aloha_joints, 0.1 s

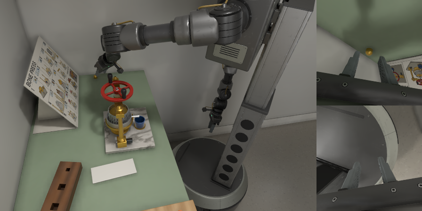R joints 5 7 -116 25 6 -5 -93, 82 -174 397, 3 24 -97, 47 -86 -19, 40. L joints 75 21 -110 69 -34 -25 -57, 701 177 822, 54 -9 -83, 15 99 -1, 42. Torso joints 798. Base. Camera -90 1000 1572, 34 -67 -66, -87 -49 6
[1.304, 0.362, -1.916, 1.198, -0.589, -0.434, -0.987, 0.38, 0.084, 0.129, -2.028, 0.440, 0.112, -0.086, -1.625, 0.36, 0.798, 0.000, 0.000, 0.000]

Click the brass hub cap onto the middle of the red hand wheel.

[1.273, 0.315, -1.926, 1.099, -0.546, -0.438, -0.986, 0.38, 0.083, 0.126, -2.028, 0.434, 0.113, -0.084, -1.625, 0.36, 0.799, 0.000, 0.000, 0.000]
